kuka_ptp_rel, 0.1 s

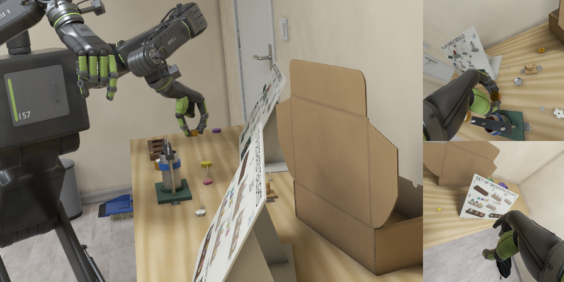R joints 108 18 -75 73 73 -91 38, 583 -58 351, -1 -11 -99, 97 22 -3, 39, tips 15 10 125, 15 83 125, 6 44 74, -10 41 66, -22 39 59. L joints 119 39 -118 110 90 -107 151, 441 263 180, 2 1 -100, -4 -100 -1, 20, tips 15 -30 124, 24 -63 125, 7 -65 125, -10 -43 56, -22 -42 51. Torso joints 391. Base. Camera 1622 -567 525, -77 58 -25, 62 78 -10

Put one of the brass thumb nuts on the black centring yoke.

R: PTP_REL {A1 -0.10, A2 0.04, A3 -0.04, A4 0.14, A5 -0.05, A6 0.06, A7 0.09}
R: GRIP(39.0)
L: PTP_REL {A1 1.76, A2 -2.99, A3 -1.12, A4 0.97, A5 3.61, A6 1.80, A7 3.19}
L: GRIP(4.7)
SET_torso({t1 1.0})
